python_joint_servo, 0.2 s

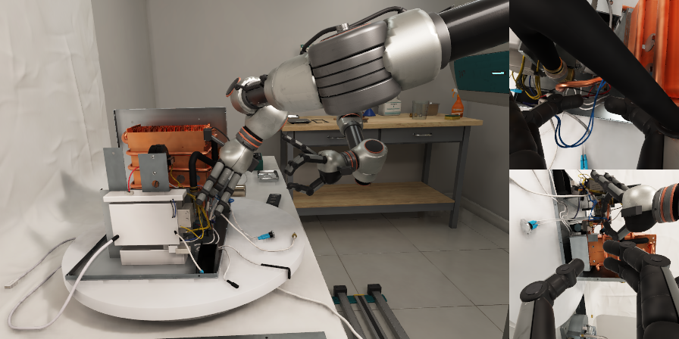R joints 59 33 -125 108 -49 -73 124, 521 -52 226, 90 39 -17, 17 3 98, 24, tips 0 -22 145, 23 20 146, 0 20 146, -23 103 129. L joints 72 14 -86 73 -145 71 -7, 714 56 219, 62 9 -78, 24 -97 7, 23, tips 0 21 129, 23 -102 129, 0 -20 131, -23 -103 129. Torso joints 841. Base. Camera 475 794 475, 16 -95 -26, -99 -16 -3
right.servo_j([1.024, 0.572, -2.177, 1.882, -0.852, -1.277, 2.173])
right.gripper.move(0.024)
right.move_thumb(0.000, -0.022, 0.145)
right.move_index(0.023, 0.020, 0.146)
right.move_middle(0.000, 0.020, 0.146)
right.move_ring(-0.023, 0.103, 0.129)
left.servo_j([1.249, 0.247, -1.509, 1.271, -2.527, 1.242, -0.123])
left.gripper.move(0.023)
left.move_thumb(0.000, 0.021, 0.129)
left.move_index(0.023, -0.102, 0.129)
left.move_middle(0.000, -0.020, 0.131)
left.move_ring(-0.023, -0.103, 0.129)
torso.move(0.841)
base.move(0.000, 0.000, 0.000)

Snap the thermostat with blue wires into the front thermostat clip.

right.servo_j([1.024, 0.571, -2.177, 1.881, -0.852, -1.276, 2.173])
right.move_index(0.023, 0.020, 0.147)
right.move_middle(0.000, 0.020, 0.147)
left.servo_j([1.250, 0.245, -1.505, 1.263, -2.522, 1.242, -0.125])
left.gripper.move(0.014)
left.move_thumb(0.000, 0.017, 0.129)
left.move_index(0.023, -0.103, 0.129)
left.move_middle(0.000, -0.015, 0.131)
